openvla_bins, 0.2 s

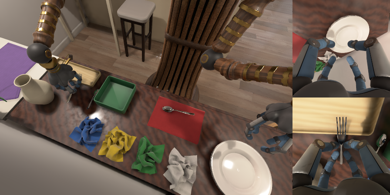R -439 -64 825, 1 42 91, 44 81 -38, 26, tips 0 -23 178, 23 0 179, 1 23 178, -23 0 179. L 460 166 552, -15 74 66, 97 24 -4, 60, tips 0 40 179, 39 0 179, 0 -39 179, -40 0 179. Base. Camera 745, 2 -47 -88

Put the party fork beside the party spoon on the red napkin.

128 130 129 142 133 126 34 128 128 128 128 128 128 128 128 128 128 128 128 128 128 128 128 128 128 78 128 128 128 128 128 128 128 128 128 128 128 128 128 128 128
